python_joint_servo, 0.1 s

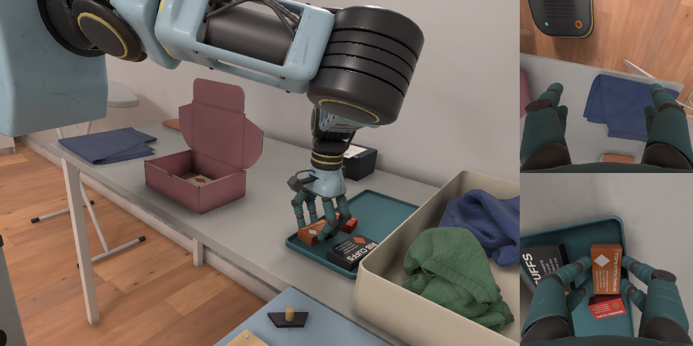R joints 40 80 -66 109 74 -68 -40, 383 -386 29, 0 0 -100, 35 94 0, 37, tips 18 -26 131, 19 27 132, -19 27 131, -19 -27 131. L joints 41 87 -46 129 84 -87 -48, 359 329 166, 1 1 -100, 0 100 1, 112, tips 19 66 131, 19 -67 131, -19 -67 131, -19 66 131. Torso joints 707. Base. Camera -243 -605 404, 80 47 -38, 52 -85 5
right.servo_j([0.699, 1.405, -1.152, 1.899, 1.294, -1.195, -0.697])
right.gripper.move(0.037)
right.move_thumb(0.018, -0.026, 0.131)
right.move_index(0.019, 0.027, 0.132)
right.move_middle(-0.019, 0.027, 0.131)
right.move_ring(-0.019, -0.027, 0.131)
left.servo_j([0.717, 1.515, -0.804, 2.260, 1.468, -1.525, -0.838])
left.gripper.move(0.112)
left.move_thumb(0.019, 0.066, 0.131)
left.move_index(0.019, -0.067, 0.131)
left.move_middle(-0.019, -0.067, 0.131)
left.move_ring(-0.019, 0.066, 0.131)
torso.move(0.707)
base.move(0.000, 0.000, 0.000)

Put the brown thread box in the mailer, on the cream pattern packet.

right.gripper.move(0.020)
right.move_thumb(0.018, -0.017, 0.129)
right.move_index(0.019, 0.013, 0.128)
right.move_middle(-0.019, 0.013, 0.127)
right.move_ring(-0.019, -0.013, 0.128)
left.move_index(0.019, -0.066, 0.131)
left.move_ring(-0.019, 0.067, 0.131)
